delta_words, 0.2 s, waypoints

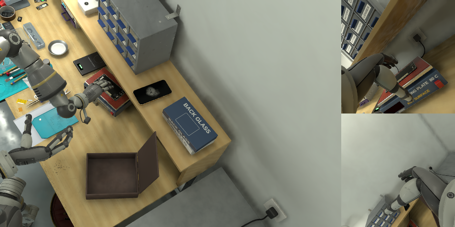R -161 830 411, 24 0 97, 97 3 -24, 81, tips 13 -10 103, 18 89 104, 3 90 105, -11 90 102, -24 88 86. L -65 1374 833, 38 82 43, -55 58 -61, 81, tips 12 11 103, 18 -89 104, 3 -89 105, -11 -90 102, -23 -87 86. Camera 1466, 14 86 48, 99 -16 0

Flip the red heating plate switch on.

R right 0 tipaway 0 L right 22 down 12 near 21 tipaway 7 tipright 6t500498501i500499499m500500500r500500500l500500500
